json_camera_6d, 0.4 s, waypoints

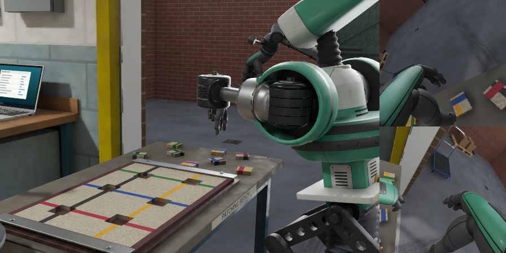R 249 -169 1721, -2 98 22, -50 -20 84, 96, tips 15 -12 123, 21 106 124, 4 106 125, -13 107 122, -28 104 102. L 117 10 1703, -1 98 21, -30 19 -93, 62, tips 15 -8 124, 24 -85 126, 6 -85 125, -10 -40 66, -22 -39 60. Base. Camera 1248, 2 -98 -20
{"right": {"position": [0.249, -0.169, 1.721], "rotation": [-0.864, 0.089, -0.495, -0.502, -0.199, 0.841], "gripper": 0.096, "thumb": [0.015, -0.012, 0.123], "index": [0.021, 0.106, 0.124], "middle": [0.004, 0.106, 0.125], "ring": [-0.013, 0.107, 0.122], "little": [-0.028, 0.104, 0.102]}, "left": {"position": [0.117, 0.010, 1.703], "rotation": [0.952, 0.068, -0.297, -0.305, 0.194, -0.932], "gripper": 0.062, "thumb": [0.015, -0.008, 0.124], "index": [0.024, -0.085, 0.126], "middle": [0.006, -0.085, 0.125], "ring": [-0.010, -0.040, 0.066], "little": [-0.022, -0.039, 0.060]}, "base": [0.000, 0.000, 0.000]}

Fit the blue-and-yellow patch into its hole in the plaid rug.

{"right": {"position": [0.249, -0.169, 1.721], "rotation": [-0.864, 0.089, -0.495, -0.502, -0.199, 0.841], "gripper": 0.096, "thumb": [0.015, -0.012, 0.123], "index": [0.021, 0.106, 0.124], "middle": [0.004, 0.106, 0.125], "ring": [-0.013, 0.107, 0.122], "little": [-0.028, 0.104, 0.102]}, "left": {"position": [0.115, 0.098, 1.724], "rotation": [0.953, 0.078, -0.294, -0.304, 0.203, -0.931], "gripper": 0.062, "thumb": [0.015, -0.009, 0.124], "index": [0.024, -0.085, 0.126], "middle": [0.006, -0.085, 0.125], "ring": [-0.010, -0.040, 0.066], "little": [-0.021, -0.038, 0.060]}, "base": [0.000, 0.000, 0.000]}
